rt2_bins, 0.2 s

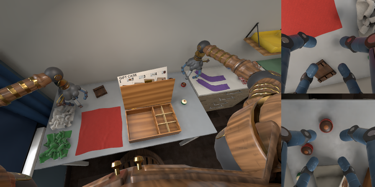R 715 -582 168, 0 0 -100, -70 71 0, 70, tips 0 -45 179, 45 0 179, 0 45 179, -45 0 179. L 604 361 190, -1 0 -100, -46 89 0, 70, tips 0 45 179, 44 0 179, 0 -45 178, -45 0 179. Base. Camera 107 -14 909, 55 -11 -83, -19 -98 0

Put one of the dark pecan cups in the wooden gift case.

0 132 127 114 128 128 128 163 128 128 128 128 128 128 128 128 128 128 128 128 147 145 127 127 128 144 163 128 128 128 128 128 128 128 128 128 128 128 128 128 128 128
